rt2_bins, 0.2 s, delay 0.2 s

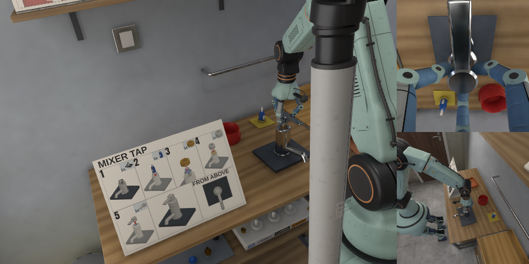R 447 -116 182, 0 0 -100, 47 88 0, 33, tips 0 -26 146, 22 12 146, -19 11 145. Base. Camera -293 495 777, 78 -28 -56, -41 -91 -11

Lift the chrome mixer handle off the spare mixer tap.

0 128 128 127 128 128 128 223 128 128 128 128 128 128 128 128 128 128 128 128
